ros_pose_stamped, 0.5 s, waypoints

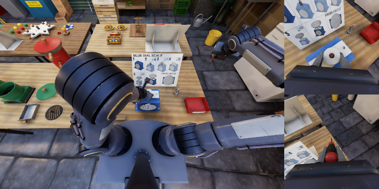R 521 -466 386, 54 -31 -79, -47 -88 2, 29. L 366 -50 197, 48 -39 -79, -64 -77 0, 49. Base. Head 0 62. Camera 37 -3 788, 47 0 -88, 0 -100 0
right_pose: {position: {x: 0.5211, y: -0.4663, z: 0.3857}, orientation: {x: 0.918, y: -0.225, z: 0.313, w: 0.089}}
right_gripper: {position: 0.0290}
left_pose: {position: {x: 0.3657, y: -0.0496, z: 0.1965}, orientation: {x: 0.890, y: -0.321, z: 0.307, w: 0.109}}
left_gripper: {position: 0.0492}
base: {forward: 0.0000, left: 0.0000, turn_left: 0.000}
head: {pan: 0.000, tilt: 1.080}

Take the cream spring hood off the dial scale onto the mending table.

right_pose: {position: {x: 0.5208, y: -0.4664, z: 0.3862}, orientation: {x: 0.919, y: -0.224, z: 0.311, w: 0.091}}
right_gripper: {position: 0.0000}
left_pose: {position: {x: 0.3687, y: -0.0084, z: 0.2661}, orientation: {x: 0.889, y: -0.321, z: 0.309, w: 0.110}}
left_gripper: {position: 0.0393}
base: {forward: 0.0002, left: 0.0006, turn_left: 0.000}
head: {pan: 0.001, tilt: 1.078}
